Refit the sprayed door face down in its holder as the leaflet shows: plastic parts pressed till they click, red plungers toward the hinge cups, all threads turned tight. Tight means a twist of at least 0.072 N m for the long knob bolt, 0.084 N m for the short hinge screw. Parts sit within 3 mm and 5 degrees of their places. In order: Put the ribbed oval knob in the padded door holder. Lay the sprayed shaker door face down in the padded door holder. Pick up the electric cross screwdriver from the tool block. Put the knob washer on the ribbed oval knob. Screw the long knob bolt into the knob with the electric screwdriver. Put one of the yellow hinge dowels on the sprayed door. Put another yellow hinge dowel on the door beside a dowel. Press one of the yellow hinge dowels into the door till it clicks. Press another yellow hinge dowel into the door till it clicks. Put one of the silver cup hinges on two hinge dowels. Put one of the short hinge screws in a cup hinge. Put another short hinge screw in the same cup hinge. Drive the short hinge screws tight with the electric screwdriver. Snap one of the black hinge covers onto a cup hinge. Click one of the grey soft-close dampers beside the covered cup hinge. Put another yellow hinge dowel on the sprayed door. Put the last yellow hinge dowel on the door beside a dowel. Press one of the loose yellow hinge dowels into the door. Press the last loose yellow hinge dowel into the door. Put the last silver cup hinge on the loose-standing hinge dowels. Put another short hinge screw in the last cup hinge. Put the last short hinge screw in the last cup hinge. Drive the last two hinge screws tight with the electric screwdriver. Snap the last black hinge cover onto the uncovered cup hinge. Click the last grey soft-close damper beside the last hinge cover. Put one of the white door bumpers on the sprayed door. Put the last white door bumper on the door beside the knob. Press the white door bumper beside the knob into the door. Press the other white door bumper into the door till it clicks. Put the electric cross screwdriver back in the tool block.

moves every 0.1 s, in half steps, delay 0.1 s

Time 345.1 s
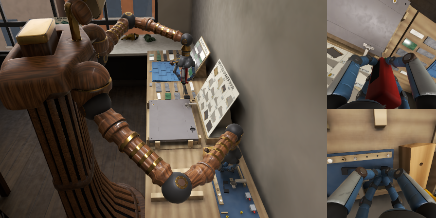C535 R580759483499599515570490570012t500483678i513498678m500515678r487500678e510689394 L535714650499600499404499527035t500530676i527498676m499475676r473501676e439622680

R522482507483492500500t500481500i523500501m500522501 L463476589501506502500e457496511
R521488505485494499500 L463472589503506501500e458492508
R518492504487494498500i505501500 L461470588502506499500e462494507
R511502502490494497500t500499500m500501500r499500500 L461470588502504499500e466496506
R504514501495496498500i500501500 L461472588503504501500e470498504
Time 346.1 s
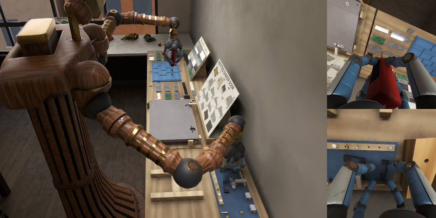C535 R586759485500600500564500576058t500461679i539500679m500539679r461500679e521681403 L516702698498600499407499537035t500530676i527498676m499475676r473501676e414619684

R497500499 L493520509
L499514496
hold
hold
hold
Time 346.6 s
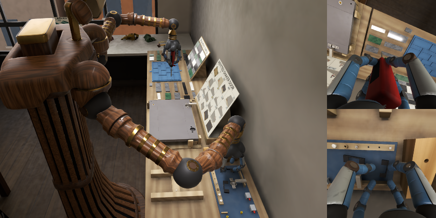C535 R586759485500600500564500576056t500462679i538500679m500538679r462500679e520681403 L515706701498600500407498538035t500530676i527498676m499475676r473501676e413621684

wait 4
L499494496
R499500496
L499494496
R499498496
hold
hold
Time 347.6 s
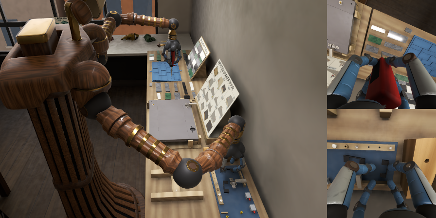C535 R586759485500600500564500576056t500462679i538500679m500538679r462500679e520681403 L515706701498600500407498538035t500530676i527498676m499475676r473501676e413621684

R499492498
R499482498
R497474499
R497472497
R499468496
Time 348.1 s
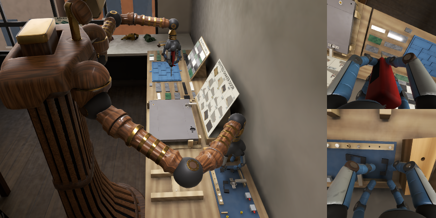C535 R586755485500600500564500576056t500462679i538500679m500538679r462500679e521680403 L515706701498600500407498538035t500530676i527498676m499475676r473501676e413621684

R501468497500502500500t500503500i498500500m500497500r502500500
R511482502500508500500t500505500i496500500m500495500r505500500
R521500505501512502500t500505500i496500500m500495500
R525510506501514502500t500505500i496500500m500494500r505500500e516498528
R525514504500512500500t500505500i496500500m500494500r505500500
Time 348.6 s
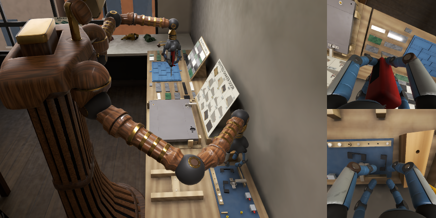C535 R590751486499600500569500572047t500467679i534500679m500534679r466500679e523678404 L514706701498600500407498538035t500530676i527498676m499475676r473501676e413621684

R520516502499510498500t500505500i496500500m500494500r505500500
R513518500499508498500t500505500i495500500m500494500r505500500
R504518499t500505500i495500500m500494500r505500500
R499518498t500505500i495500500m500494500r505500500
R497516499t500505500i495500500m500494500r505500500
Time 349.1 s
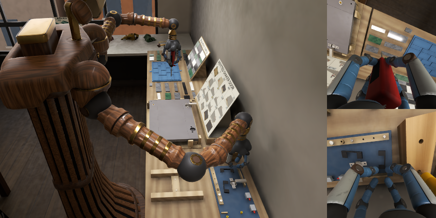C535 R594756487500600500574501567029t500476679i528500679m500525679r473500679e524679409 L515706701498600500407498538035t500530676i527498676m499475676r473501676e413621684

R497512499t500505500i495500500m500494499r505500500
Rt500505500i495500500m500494499r505500500
R499500496t500505500i495500500m500494500r506500500
Rt500505500i495500500m500495500r506500500
Rt500506500i495500500m500495500r506500500
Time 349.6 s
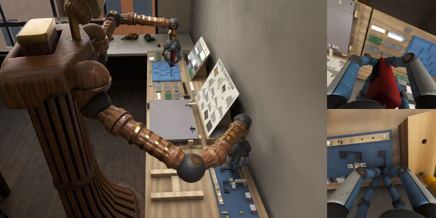C535 R594759487500600500574500567013t500484679i521500679m500516679r481500679e524681409 L515706701498600500407498538035t500530676i527498676m499475676r473501676e413621684

Rt500506500i494500500m500494500r506500500
Rt500506500i494500500m500494500r506500500
Rt500506499i494500499m500494499r507500499
Ri493500499m500495499r508500499
Rt500504499i493500499
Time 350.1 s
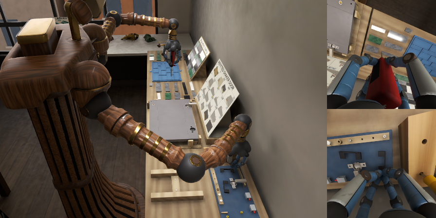C535 R594759487500600500574500567000t500491680i514500680m500510680r487500681e524681409 L515706701498600500407498538035t500530676i527498676m499475676r473501676e413621684

Ri492500499
Rt500506497i493500496m500492496r509500495
Rr510500495
Ri493500496
Ri492500496m499492496r510500495
hold
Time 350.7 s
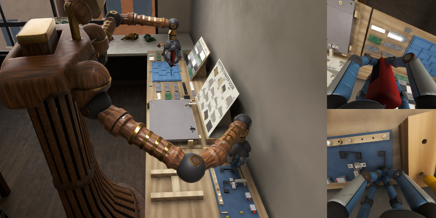C535 R594759487500600500574500567000t500491680i513500681m501510681r488500681e524681409 L515706701498600500407498538035t500530676i527498676m499475676r473501676e413621684

Rm500492496
Rt500505497
Rr509500495
hold
Rr510501495
Rt500505497
R497512497r509501495
R497530497
R497534499t500505497
R497528499502500499500m501492495e501510508
R497522497
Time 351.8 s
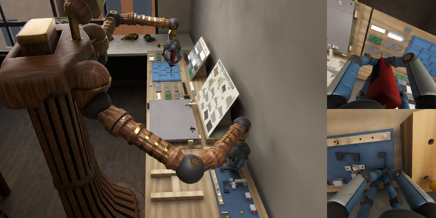C535 R594764487500600500574500567000t500491680i513500681m501510681r488501681e523684410 L515706701498600500407498538035t500530676i527498676m499475676r473501676e413621684

R499516496
R497510492t500504497m501493496r508502496
R498508484r508502496
R499506479
R499506479i493500496r507501496 L501496496t500476486r533502479
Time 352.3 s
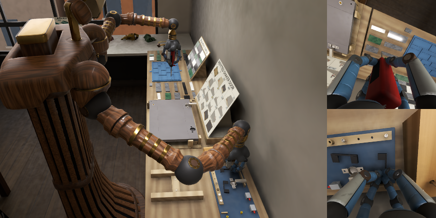C535 R594767486500600501574499567000t500491679i513500681m501510680r489501681e522685409 L514706701498600500407498538035t500530676i527498676m499475676r473501676e413621684

R499506485
R499506490m501493496
R498496494i493500496r506501496
R499482496t500503497
R499466496
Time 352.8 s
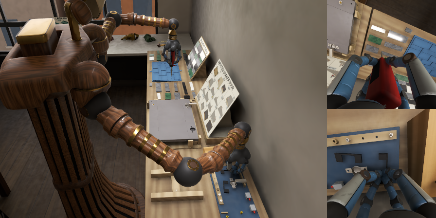C535 R594767483500600501574500567000t500491679i513500680m501510680r488501681e521685408 L515706701498600500407498538035t500530676i527498676m499475676r473501676e413621684

R497458497i493500496m501494496
R497464499i494500496e510480503
R497476499e510482505
R497486499
hold
